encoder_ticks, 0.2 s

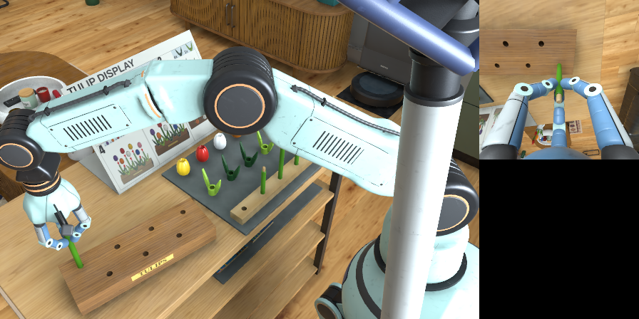R joints -42 46 56 -8 70 -3, 473 425 152, 1 0 -100, 68 73 0, 6, tips 0 -11 146, 9 6 146, -10 6 146. Torso joints 216. Base. Camera -118 590 833, 48 -55 -68, -76 -65 0
1575,2576,2689,1962,2841,2011,6,0,-11,146,9,6,146,-10,6,146,216,0,0,2048

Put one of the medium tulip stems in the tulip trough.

1576,2589,2690,1962,2833,2013,0,0,4,138,-9,-5,133,9,-5,133,216,0,0,2048
